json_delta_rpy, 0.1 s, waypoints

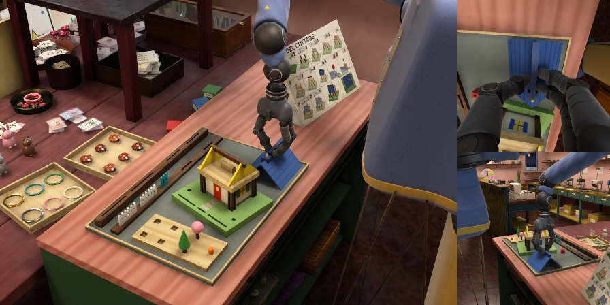R 461 -156 99, 0 0 -100, -98 19 0, 10, tips 0 -17 177, 15 16 178, -15 16 178. Camera 95 1303 1107, 27 -78 -57, -94 -33 0

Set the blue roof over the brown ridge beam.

{"arm": {"position": {"x": -0.2, "y": 0.1, "z": 0.5}, "rotation": {"roll": -0.1, "pitch": 0.4, "yaw": -0.5}, "grip": 0.00, "thumb": {"thumb_x": 0.0, "thumb_y": 14.7, "thumb_z": -6.1}, "index": {"index_x": 0.0, "index_y": -9.6, "index_z": -3.6}, "middle": {"middle_x": 0.0, "middle_y": -9.6, "middle_z": -3.6}}}
